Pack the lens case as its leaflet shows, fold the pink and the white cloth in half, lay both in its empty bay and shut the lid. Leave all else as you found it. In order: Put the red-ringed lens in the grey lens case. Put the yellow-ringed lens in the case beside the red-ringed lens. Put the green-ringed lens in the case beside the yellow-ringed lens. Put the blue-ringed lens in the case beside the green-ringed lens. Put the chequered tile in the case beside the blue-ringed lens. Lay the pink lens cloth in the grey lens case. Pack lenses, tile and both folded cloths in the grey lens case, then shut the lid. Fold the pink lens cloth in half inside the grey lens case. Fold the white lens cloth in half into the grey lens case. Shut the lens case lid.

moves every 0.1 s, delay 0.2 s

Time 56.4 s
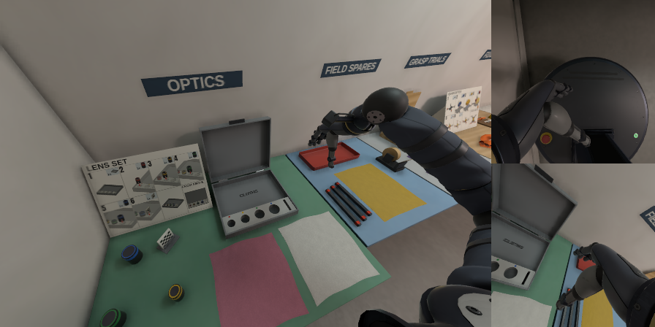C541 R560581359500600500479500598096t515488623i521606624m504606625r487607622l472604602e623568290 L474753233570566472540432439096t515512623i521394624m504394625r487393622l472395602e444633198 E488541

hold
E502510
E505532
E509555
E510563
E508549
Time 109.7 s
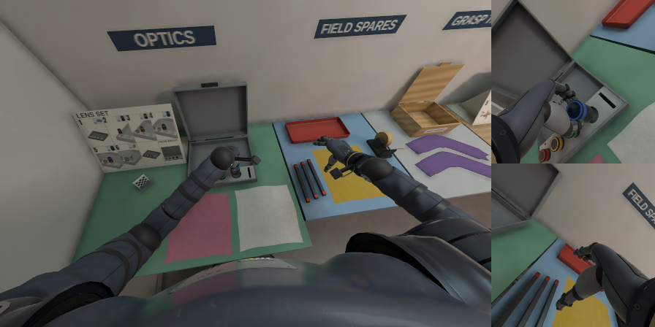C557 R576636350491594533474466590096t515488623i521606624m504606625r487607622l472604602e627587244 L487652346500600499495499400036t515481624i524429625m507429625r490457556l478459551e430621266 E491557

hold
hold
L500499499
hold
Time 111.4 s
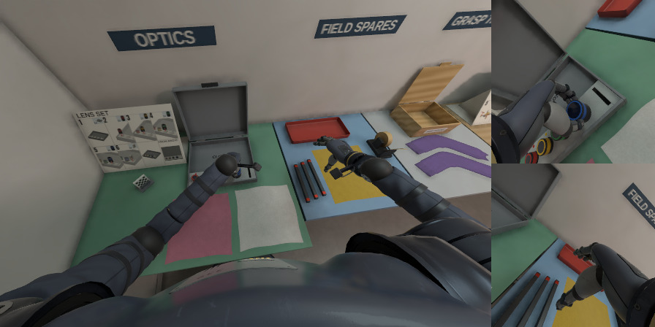C557 R576635350491594533474466590096t515488623i521606624m504606625r487607622l472604602e628587244 L487661347498600499495498400036t515481624i524429625m507429625r490457556l478459551e432622264 E491557

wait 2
Lt501481496i499509498m499509497
L499499499t500501500i500501500m500501500
L499495499t500501500i500499500m500499500
L499490500t500502500i500497500m501497500
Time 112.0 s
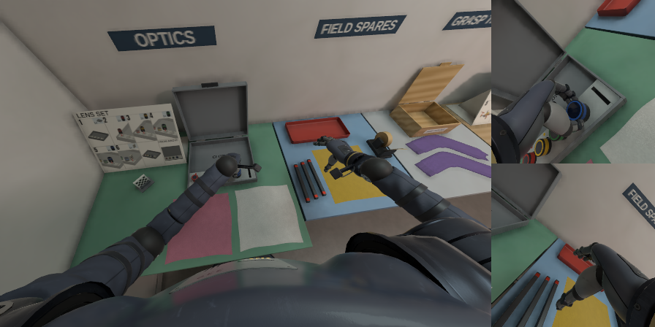C557 R576636350491594533474466590096t515488623i521606624m504606625r487607622l472604602e628587244 L487661346498600499495499400038t515482625i524429625m506429626r490457556l478459551e432622264 E491557

L493482500t500502500i500496500m500496500e491496505
L484476498t500503500i500495500m500495500r500501502l500501501
L470478497500497500500t500502500i500497500r500503503l501503503
L458484496500494500500t500499500r500501505l501502505
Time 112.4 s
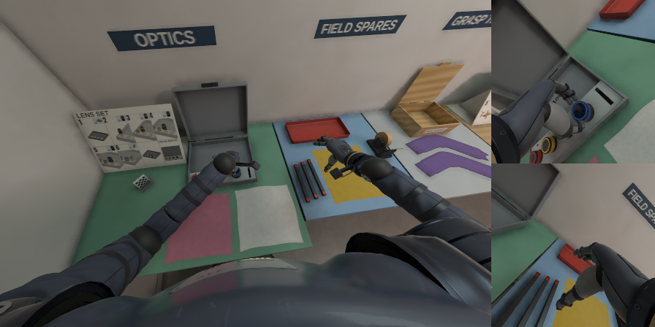C557 R576636350491594533474466590096t515488623i521606624m504606625r487607622l472604602e627587244 L484654346498600499495499400046t515485625i524424625m507424626r490457556l478459551e428621265 E491557

L450491495500489500500r500501503
L446495494500485500500r500500502l500500502
L445498495500483500500r500500502l500500502
L445500495500482500500r500500502
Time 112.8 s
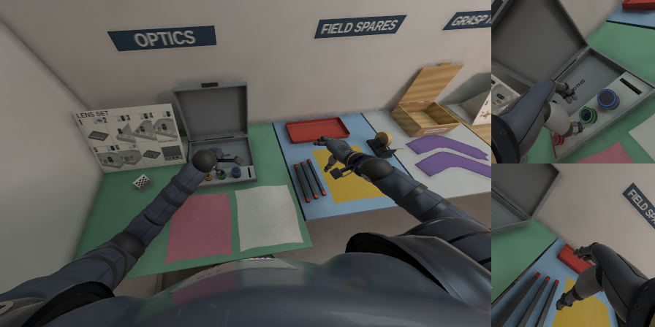C557 R576635350491594533474466590096t515488623i521606624m504606625r487607622l472604602e628587244 L461649343499600499514499401047t515485625i524423625m507422626r490459561l479461556e418621259 E491557

L445501495500482500500r500500502e478497484
L445500494500482500500r500500502l501500502e478495485
L444500495500482500500
L445500495500482500500r499500502
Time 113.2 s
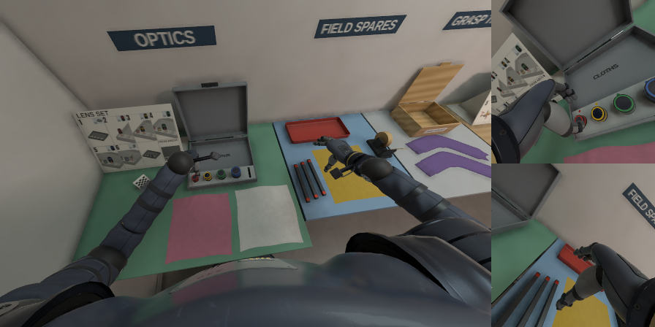C557 R576635350491594533474466590096t515488623i521606624m504606625r487607622l472604602e628587244 L441649341500600499536499407047t515484625i524423625m507422626r490459564l479461558e408620251 E491557

L445500494500481500500l500500501
L445500494500481501500
L445500495500482501500r500501501
L445500495500482500500e485493492
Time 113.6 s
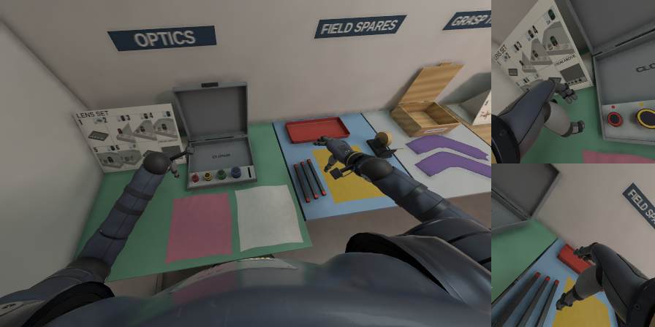C557 R576635350491594533474466590096t515488623i521606624m504606625r487607622l472604602e628587244 L417649339500600499560499420047t515484625i524423625m507422626r490459565l479461560e402618245 E491557

L445501495500483500500
L447502495500485500500
L452505495501489500500
L458507496501493501500
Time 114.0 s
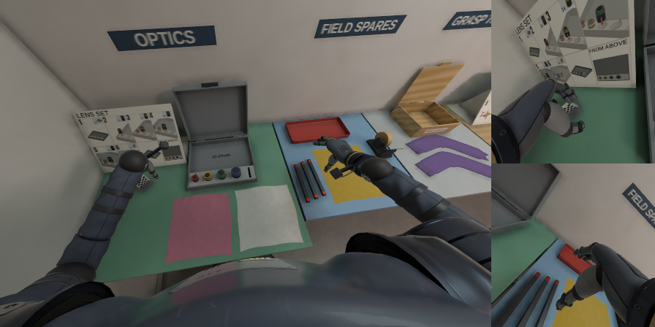C557 R576635350491594533474466590096t515488623i521606624m504606625r487607622l472604602e628587244 L394650336501600499578499437047t515484625i524423625m507422626r490460566l479461560e397615242 E491557

L469507497
L481506498
L492503499
hold
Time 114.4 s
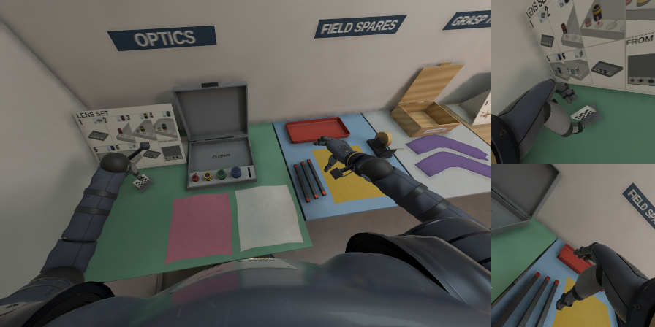C557 R576635350491594533474466590096t515488623i521606624m504606625r487607622l472604602e628587244 L380652335500600500582500442047t515484625i524423625m507422626r490460566l479461560e394613239 E491557

hold
L500500500
Lt500495500i499504501m500505500
L499503500t500488500i499512501m500513500
L499507500500499500500t500488500i500512500m500513500
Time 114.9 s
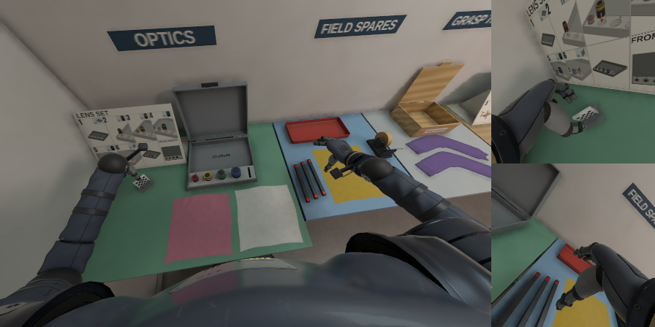C557 R576635350491594533474466590096t515488623i521606624m504606625r487607622l472604602e628587244 L380653335500600500582500442045t515483625i524424626m507423626r490460566l479461560e394613239 E491557

L500512500t500490499m500506499
L500516500t500496499i500504499m500504499
L499516501i500503499
L499514500t501490497i499507498m499507498r500499498l500499498
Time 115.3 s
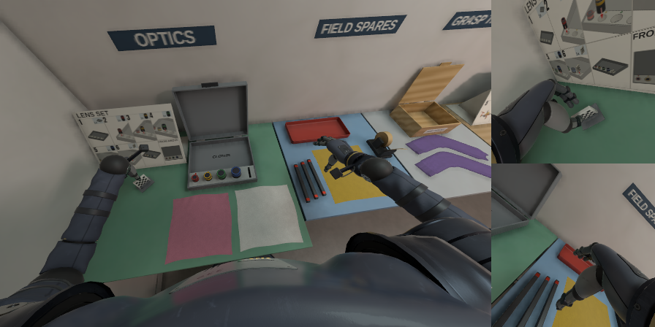C557 R576635350491594533474466590096t515488623i521606624m504606625r487607622l472604602e628587244 L379656335500600500582500443021t515471624i524435626m507435625r490460566l479461560e395614239 E491557

L500509500t500499500i500501500m500501500r500499500l500499500
L500505500t500490497i499505499m500505498r500500498l500500499
L500502500t499504502i500497501m500497501r500500501l500500501
Lt500498500i500501500m500501500r500501500l501500500
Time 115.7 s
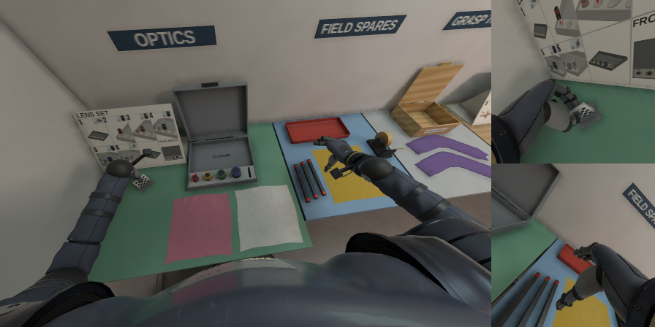C557 R576635350491594533474466590096t515488623i521606624m504606625r487607622l472604602e628587244 L379662335500600500582500443010t516465623i523440624m506440624r490459565l478461559e396615239 E491557

Lt499506502i501497501m500497501r500500501
Lm500498501
Lt500499501i500502501m500502501
Lt500496500i500504500m500504500
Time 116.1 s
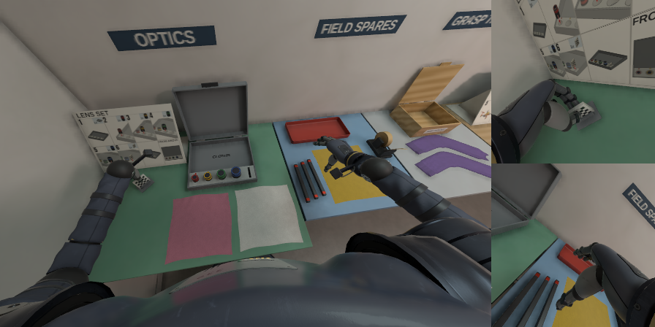C557 R576635350491594533474466590096t515488623i521606624m504606625r487607622l472604602e628587244 L379662335500600500582500443014t515468624i524438625m506438625r490460566l479461559e396615239 E491557

Lt500495500i500506500m500505500
Lt500495500i500506500m500505500
Lt500496500i500506500m500505500
Lt500499500i500502500m500501500
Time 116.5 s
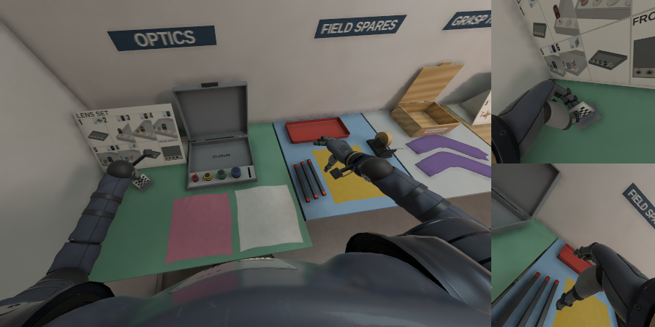C557 R576635350491594533474466590096t515488623i521606624m504606625r487607622l472604602e628587244 L379662335500600500582500443006t515464624i524443626m506443625r490460566l479461559e396615239 E491557

Lt501494498i499503499m500501499r500500499
Lt501492497i499503498m500501498r500500497l500500497
Lt501491497i499505498m500504498
Lr500500497
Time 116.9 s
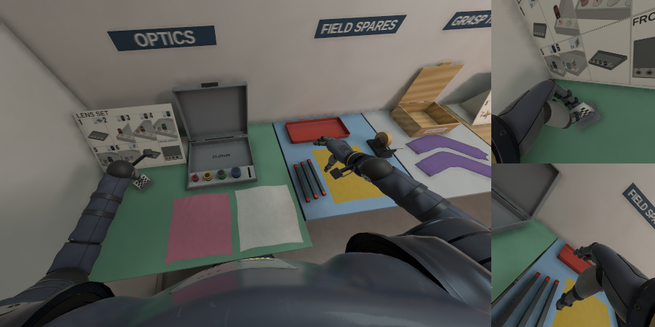C557 R576635350491594533474466590096t515488623i521606624m504606625r487607622l472604602e628587244 L379662335500600500582500443004t515464625i524445626m506444625r490460564l479461558e396615239 E491557

Lt501493498r500500497l500500498
hold
Lr500499498l500499498
hold
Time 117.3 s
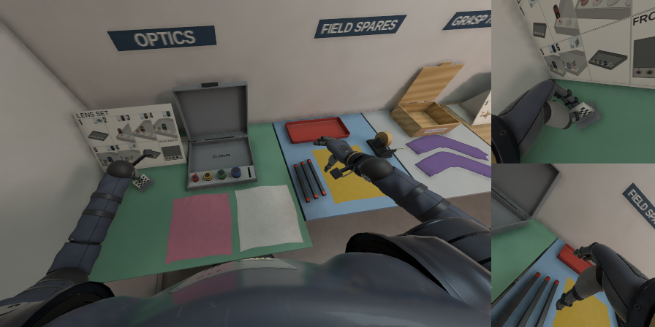C557 R576635350491594533474466590096t515488623i521606624m504606625r487607622l472604602e628587244 L379662335500600500582500443004t515464624i524445626m507444625r490460560l478460555e396615239 E491557

L500498500
L500493500e496496501
L500487500e494495501
L503477500
L508469501
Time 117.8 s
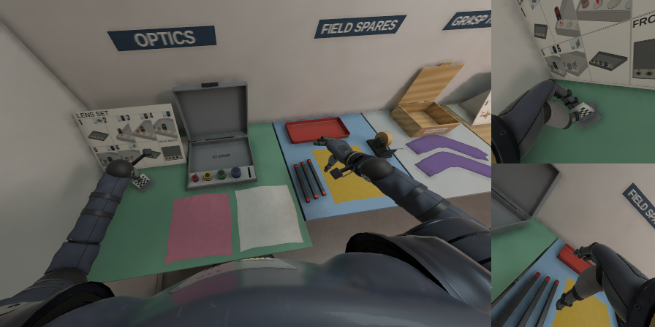C557 R576636350491594533474466590096t515488623i521606624m504606625r487607622l472604602e628587244 L379658335500600500582500443004t515464624i524445626m507444625r490459560l478459554e395614239 E491557

L517465502500502500500
L525468502499504500500
L530478502499509501500
L532487503500514501500
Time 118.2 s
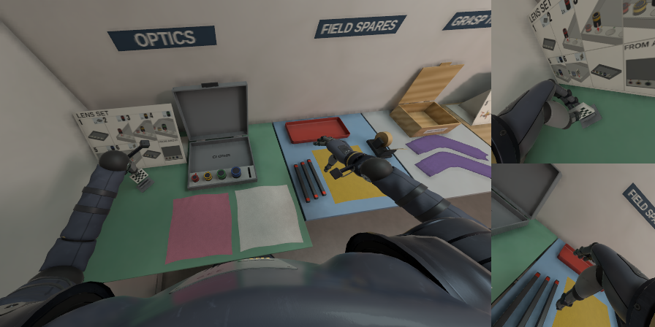C557 R576635350491594533474466590096t515488623i521606624m504606625r487607622l472604602e628587244 L386646335500600500580500441004t515464624i524445626m507444625r490459560l478459554e394613241 E491557

L532495503500517501500
L532499503501519502500
L532501503501519502500e497498498
L532500502500519501500
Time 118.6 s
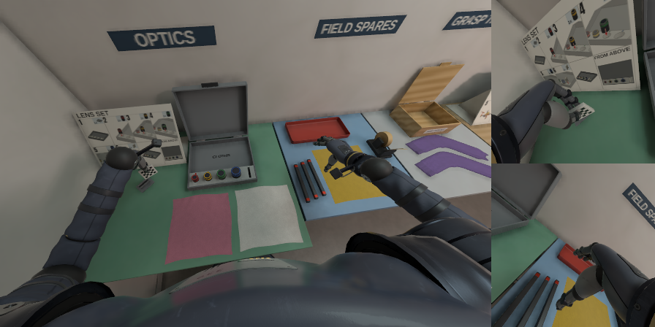C557 R576635350491594533474466590096t515488623i521606624m504606625r487607622l472604602e628587244 L399643337497600501564502423004t515464624i524445626m507444625r490459560l478459554e394613241 E491557

L532499503500519501500
L533499503501520502500
L532500503501520502500
L532500502501519501500
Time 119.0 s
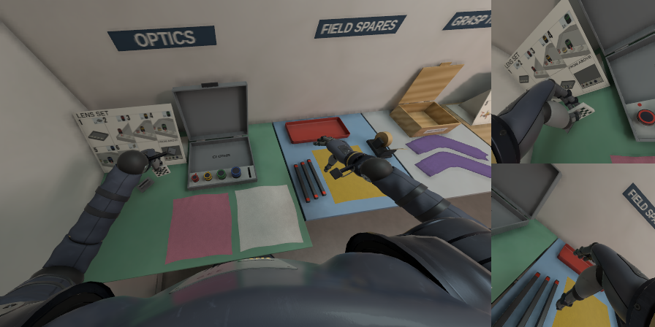C557 R576635350491594533474466590096t515488623i521606624m504606625r487607622l472604602e628587244 L413643338495600502540504408004t515464624i524445626m507444625r490459560l478459554e394613242 E491557

L532500502500519501500
L532500503500519502500
L533500503501519502500
L533500503501519501500
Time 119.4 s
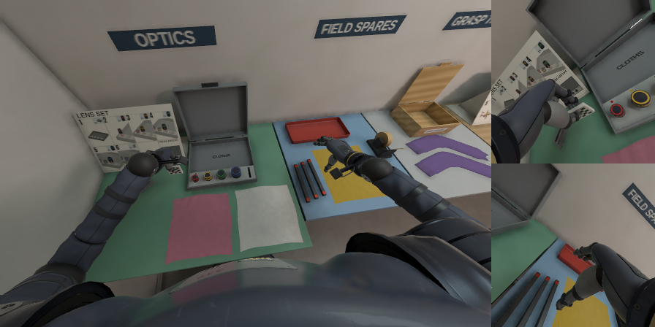C557 R576635350491594533474466590096t515488623i521606624m504606625r487607622l472604602e628587244 L428643340492600505509506401004t515464624i524445626m507444625r490459560l478459554e394612244 E491557

L532499503500519501500
L531499502500519501500
L532499502501519501500
L532500502501519502500
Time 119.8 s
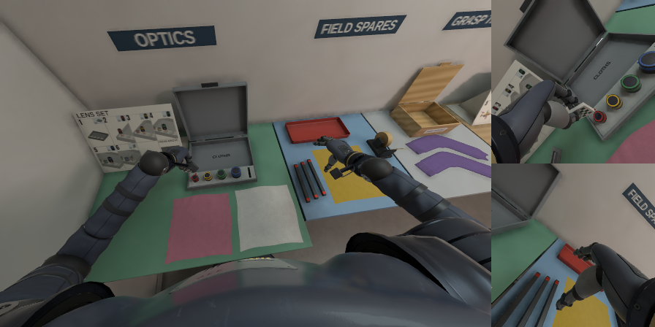C557 R576635350491594533474466590096t515488623i521606624m504606625r487607622l472604602e628587244 L441643341492599507484506401004t515464624i524445626m507444625r490459560l478459554e395612249 E491557

L532500503501520502500
L532500503500520501500
L532500503500519501500
L532500503501519502500
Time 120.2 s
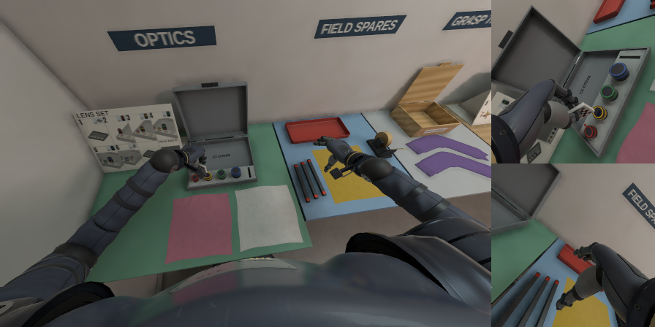C557 R576635350491594533474466590096t515488623i521606624m504606625r487607622l472604602e628587244 L454643343492599510456506410004t515464624i524445626m507444625r490459560l478459554e398611255 E491557

L532499502501519502500
L532499502500519501500
L531499503500519501500
L531500503501519502500
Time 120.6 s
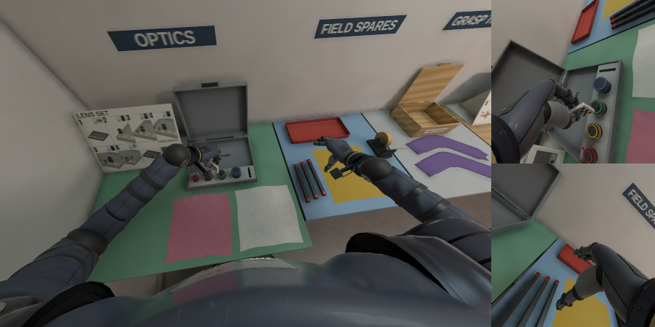C557 R576635350491594533474466590096t515488623i521606624m504606625r487607622l472604602e628587244 L470643344493599513430504429004t515464624i524445626m507444625r490459560l478459554e401610264 E491557

L532500502501519502500
L532500502500519501500
L532499503500519501500
L532499503500519502500
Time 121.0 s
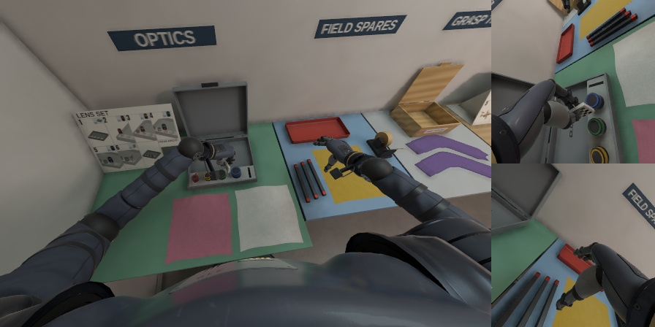C557 R576635350491594533474466590096t515488623i521606624m504606625r487607622l472604602e628587244 L483643346494599516413503451004t515464624i524445626m507444625r490459560l478459554e407608273 E491557

L531500503501519502500
L531502502501518501500
L529507502500515501500
L524511502500511501500
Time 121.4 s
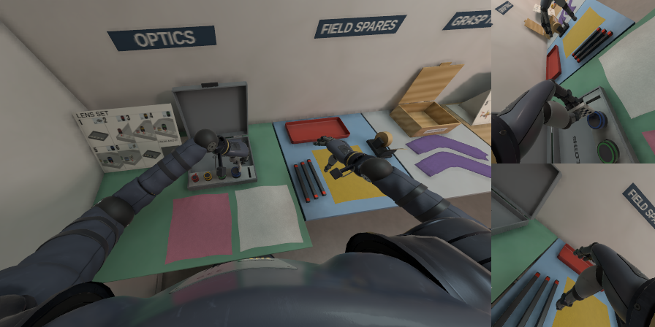C557 R576635350491594533474466590096t515488623i521606624m504606625r487607622l472604602e628587244 L495643347496598518404501474004t515464624i524445626m507444625r490459560l478459554e416605282 E491557

L514509501
hold
hold
hold
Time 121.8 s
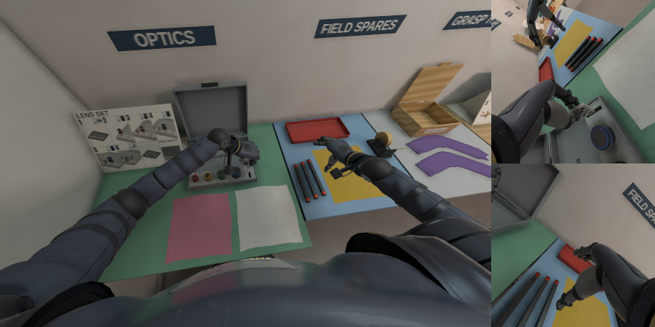C557 R576636350491594533474466590096t515488623i521606624m504606625r487607622l472604602e627587244 L502647348496598518401499483004t515464624i524445626m507444625r490459560l478459554e421605285 E491557

hold
L504509500500501500500
L507517500
L505516500
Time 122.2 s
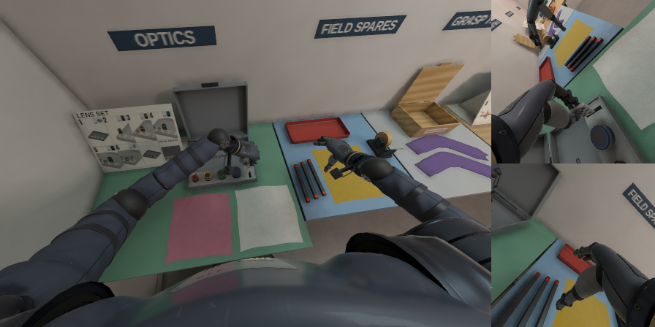C557 R576635350491594533474466590096t515488623i521606624m504606625r487607622l472604602e628587244 L503649348497598518401500484004t515464624i524445626m507444625r490459560l478459554e422605285 E491557

L501510500
hold
hold
hold
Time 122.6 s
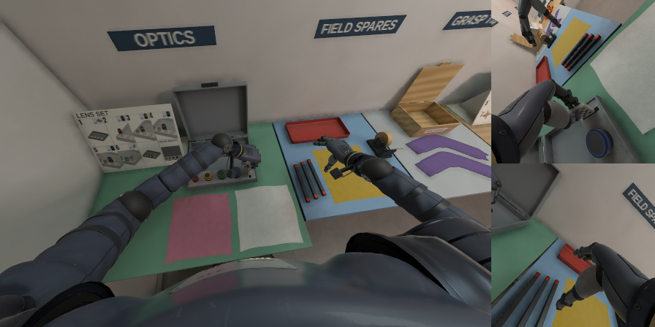C557 R576635350491594533474466590096t515488623i521606624m504606625r487607622l472604602e628587244 L504653348497598518401500484004t515464624i524445626m507444625r490459560l478459554e424607284 E491557

L500500500
hold
L500500500500499499500
L500501499501499498500
L499501499501499497500
L499501499501498496500
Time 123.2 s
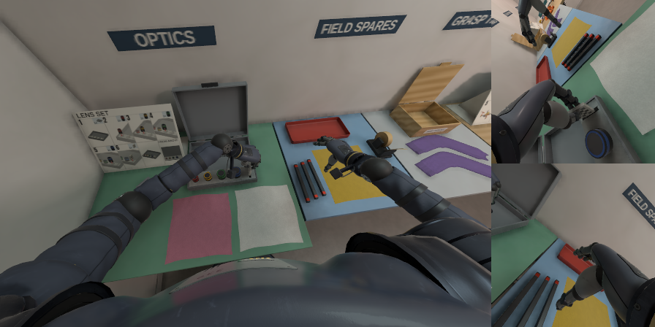C557 R576636350491594533474466590096t515488623i521606624m504606625r487607622l472604602e628587244 L504653348498598519401501483004t515464624i524445626m507444625r490459560l478459554e423607283 E491557

L499501499501498496500
L499502499
L499501500500500499500
hold
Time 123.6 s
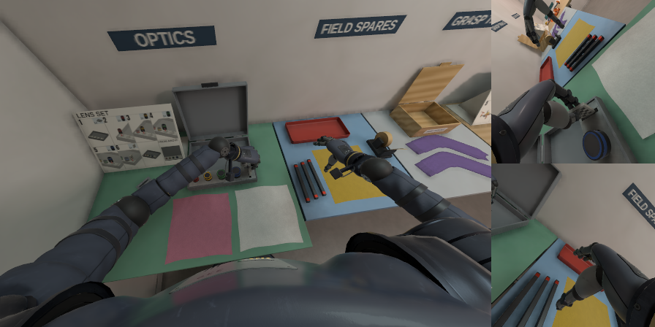C557 R576635350491594533474466590096t515488623i521606624m504606625r487607622l472604602e628587244 L504654348502598520402506481004t515464624i524445626m507444625r490459560l478459554e422609281 E491557

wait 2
L500501500
L500502500500500499500
L500503499
L499503499
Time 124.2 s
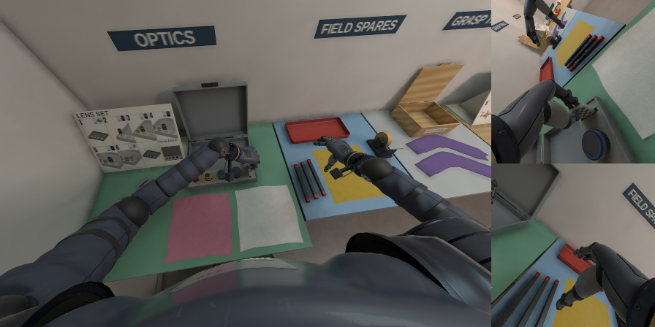C557 R576635350491594533474466590096t515488623i521606624m504606625r487607622l472604602e628587244 L504654348502598520402506481004t515464624i524445626m507444625r490459560l478459554e422609281 E491557

hold
L500501499
Lt502492498m499503499r500499499
L500500500
